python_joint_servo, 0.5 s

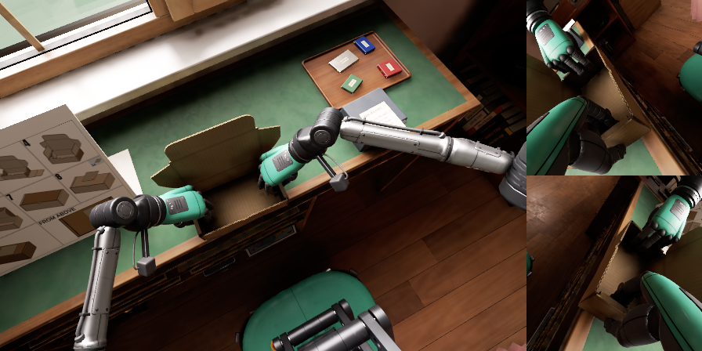R joints 47 36 -66 85 80 -55 -51, 460 -71 810, 4 -5 -100, 9 99 -4, 4, tips 16 41 123, 24 60 124, 6 60 123, -10 43 54, -22 42 51. L joints 35 32 -40 78 75 -74 -75, 475 142 808, 6 4 -100, 6 100 4, 4, tips 16 -38 124, 23 -57 124, 6 -57 124, -10 -44 55, -22 -42 51. Torso joints 326. Base. Camera 256 43 1476, 34 -12 -93, -45 -89 -5
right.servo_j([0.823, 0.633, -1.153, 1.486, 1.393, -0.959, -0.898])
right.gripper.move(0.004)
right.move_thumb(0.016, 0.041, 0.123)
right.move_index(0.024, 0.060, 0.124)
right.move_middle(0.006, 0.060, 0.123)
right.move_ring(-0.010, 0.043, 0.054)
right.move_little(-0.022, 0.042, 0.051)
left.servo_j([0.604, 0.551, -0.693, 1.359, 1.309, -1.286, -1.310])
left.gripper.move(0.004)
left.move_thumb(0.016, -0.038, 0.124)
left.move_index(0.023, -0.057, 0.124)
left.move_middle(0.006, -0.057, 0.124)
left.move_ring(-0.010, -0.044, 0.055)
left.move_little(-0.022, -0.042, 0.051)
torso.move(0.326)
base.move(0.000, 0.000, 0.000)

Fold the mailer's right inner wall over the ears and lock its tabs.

right.servo_j([0.863, 0.540, -1.160, 1.403, 1.407, -1.009, -0.932])
right.gripper.move(0.000)
right.move_thumb(0.018, 0.057, 0.117)
right.move_index(0.022, 0.054, 0.122)
right.move_middle(0.005, 0.056, 0.121)
right.move_ring(-0.010, 0.043, 0.056)
left.servo_j([0.559, 0.621, -0.644, 1.418, 1.337, -1.276, -1.272])
left.gripper.move(0.000)
left.move_thumb(0.018, -0.063, 0.113)
left.move_index(0.021, -0.047, 0.120)
left.move_middle(0.005, -0.048, 0.119)
left.move_ring(-0.010, -0.043, 0.056)
left.move_little(-0.022, -0.041, 0.051)
